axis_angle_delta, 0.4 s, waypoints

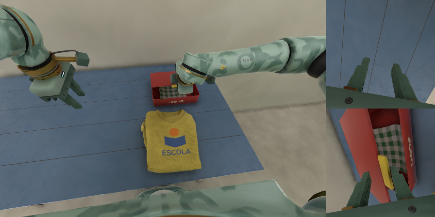R 542 -120 150, 60 1 -80, -80 0 -60, 36. L 442 235 212, 11 0 -99, -99 0 -11, 40. Base. Head -7 54. Camera 161 -9 509, 58 -7 -81, -12 -99 0

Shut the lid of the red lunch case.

right position: -0.3 -0.1 -1.1; rotation: -0.40 0.91 -0.03 1.0; gripper: 3.6
left position: 0.0 0.0 0.0
base: 0.0 0.0 0.0
head: 0.1 -0.2
